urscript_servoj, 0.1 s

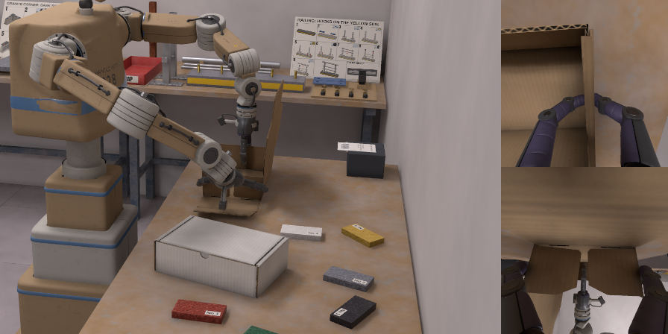R joints 80 36 -113 78 -13 34 -33, 454 -102 36, 3 84 -55, -100 3 0, 126, tips 0 -91 135, 0 89 137. L joints 94 4 -111 65 -71 11 60, 459 130 27, 0 -1 -100, 4 100 -1, 2, tips 0 16 144, 0 -3 142. Torso joints 445. Base. Camera 715 -2002 786, -10 94 -34, 99 12 3
servoj([1.3897, 0.6362, -1.9705, 1.3613, -0.2331, 0.5899, -0.5710]) # right
rq_move(0) # right
set_thumb([0.000, -0.091, 0.135]) # right
set_index([0.000, 0.089, 0.137]) # right
servoj([1.6487, 0.0690, -1.9440, 1.1330, -1.2426, 0.1922, 1.0512]) # left
rq_move(251) # left
set_thumb([0.000, 0.016, 0.144]) # left
set_index([0.000, -0.003, 0.142]) # left
set_torso([0.445])
set_base([0.000, 0.000, 0.0000])

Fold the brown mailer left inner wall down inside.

servoj([1.4359, 0.6355, -1.9891, 1.3790, -0.2795, 0.5800, -0.5630]) # right
set_thumb([0.000, -0.092, 0.135]) # right
rq_move(255) # left
set_thumb([0.000, -0.012, 0.129]) # left
set_index([0.000, 0.031, 0.116]) # left
set_base([0.000, 0.000, -0.0004])
